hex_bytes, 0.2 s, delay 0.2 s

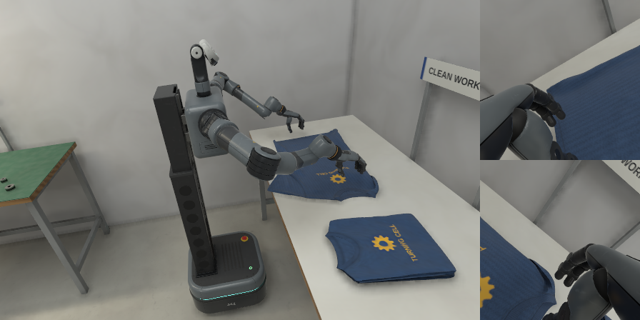R 407 728 1058, 23 97 5, 96 -23 17, 52, tips 17 12 124, 27 81 124, 6 81 125, -16 81 121. L 262 759 1602, 17 98 -9, -96 15 -24, 52, tips 17 -12 124, 27 -81 125, 6 -81 125, -16 -81 121. Base. Camera 1655, -5 51 86, 99 11 0

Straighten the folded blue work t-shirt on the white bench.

80080080080080080074F8008008008008008008008008008008008007A68DF7E076578184D746800800800800800800800800800800800800800800800
